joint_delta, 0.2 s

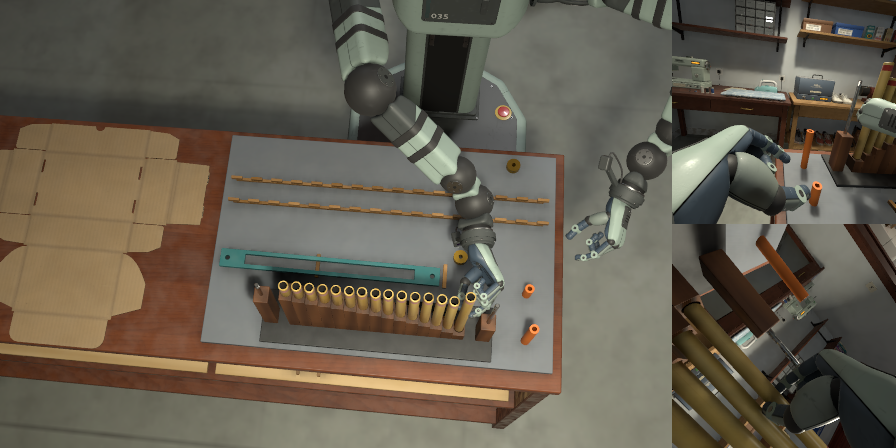R joints 101 -7 51 71 19 62 -121, 693 51 185, 87 -49 -2, 49 87 0, 6, tips 13 26 104, 13 51 105, 6 38 53, -9 36 47. L joints 134 45 -8 113 -42 14 -10, 544 251 146, 33 -77 -54, -94 -33 -10, 20, tips 13 -17 104, 13 -62 105, 5 -37 62, -9 -34 55. Torso joints 675. Base. Camera 1066 -74 1664, -33 -8 -94, -10 99 -5

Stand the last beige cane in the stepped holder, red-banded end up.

R494496491493493500502494t501509498i501491497m500500500r500500500 L500500500500500500500501t500500500m500500500r500500500
